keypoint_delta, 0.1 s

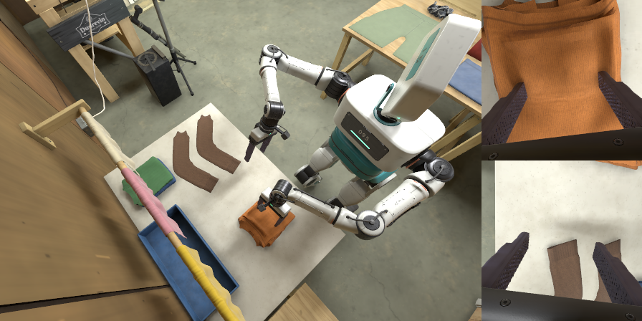R 27 992 492, -26 94 -22, -71 -34 -61, 90. L 83 1127 247, -15 98 -14, -69 0 72, 100. Base. Camera 1152, -3 91 42, 100 4 0

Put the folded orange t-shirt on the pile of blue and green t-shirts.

R501500500499499500499499501 L501501501496500503502500496 B451500499
